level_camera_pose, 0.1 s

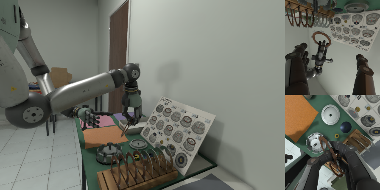R -33 257 645, 5 99 16, 96 0 -29, 0, tips 0 2 142, 23 -3 143, 0 12 149, -23 -4 142. L -187 282 738, 97 2 -25, 25 3 97, 126, tips 0 76 145, 23 -74 147, 0 -74 147, -23 -74 147. Base. Camera 458, 1 19 98, 100 -7 0
R492564411505599516596500471000t500500500i500500500m500500500r500500500 L453570434597502475525503597126t500500500i500500500m500500500r500500500 B500500500

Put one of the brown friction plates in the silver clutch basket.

R492564411505599516596500471001t500512493m500483493 L457569428598506482518507598126
